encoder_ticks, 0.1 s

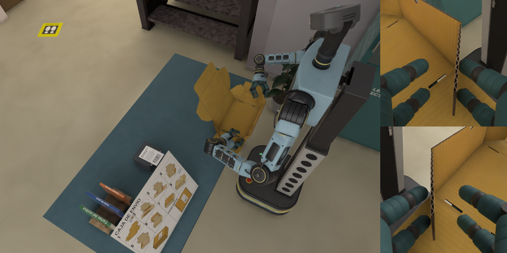R joints -5 38 -19 92 94 -91 -35, 277 -158 836, -38 78 -49, 79 55 27, 31, tips 18 -24 131, 19 24 131, -19 23 131, -19 -23 131. L joints -5 42 -20 92 97 -89 -36, 275 174 836, -38 -78 -50, -79 55 -26, 30, tips 18 23 131, 19 -23 131, -19 -23 131, -19 23 131. Torso joints 777. Base. Camera 108 932 2121, 29 -46 -84, -88 -48 -4
1993,2484,1831,3099,3120,1018,1652,31,18,-24,131,19,24,131,-19,23,131,-19,-23,131,1991,2525,1822,3097,3153,1033,1637,30,18,23,131,19,-23,131,-19,-23,131,-19,23,131,777,0,0,2048

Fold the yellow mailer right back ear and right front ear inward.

1991,2485,1831,3101,3119,1018,1652,31,18,-23,131,19,24,131,-19,23,131,-19,-23,131,1988,2526,1822,3100,3154,1033,1637,31,18,23,131,19,-24,131,-19,-24,131,-19,23,131,777,0,0,2048
